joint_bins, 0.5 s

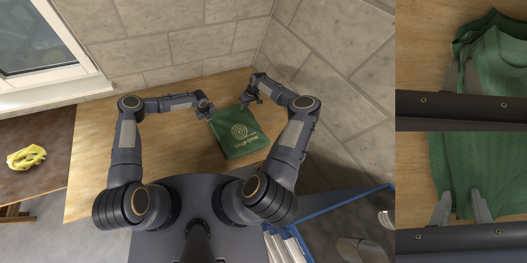R joints 32 74 44 51 -64 71 -10, 622 -333 830, -2 5 -100, -33 94 5, 28. L joints 7 89 54 73 -85 57 85, 545 -96 825, 10 -27 -96, 32 -90 29, 8. Torso joints 582. Base. Head -2 61. Camera 40 -4 1578, 48 -2 -88, -4 -100 0

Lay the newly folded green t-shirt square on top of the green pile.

128 131 127 125 128 126 126 65 128 128 128 128 128 128 128 18 128 128 128 128 128 128
